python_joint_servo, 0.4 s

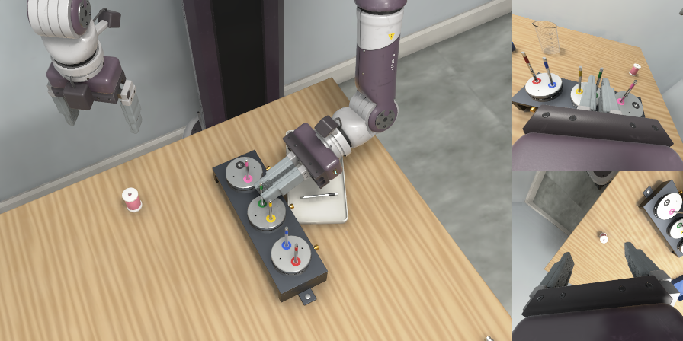R joints 24 10 37 105 1 28 2, 359 -321 213, 0 0 -100, 44 90 0, 94. L joints -12 56 63 41 -68 -65 -160, 494 -97 96, 28 -92 -28, -96 -29 1, 12. Torso joints 798. Camera 1004 -222 983, -53 11 -84, 27 96 -4
right.servo_j([0.418, 0.178, 0.641, 1.836, 0.010, 0.484, 0.033])
right.gripper.move(0.094)
left.servo_j([-0.214, 0.979, 1.104, 0.707, -1.183, -1.137, -2.800])
left.gripper.move(0.012)
torso.move(0.798)

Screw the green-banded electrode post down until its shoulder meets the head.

right.servo_j([0.420, 0.179, 0.641, 1.835, 0.010, 0.484, 0.030])
left.servo_j([-0.281, 1.034, 1.109, 0.656, -1.030, -1.175, -2.841])
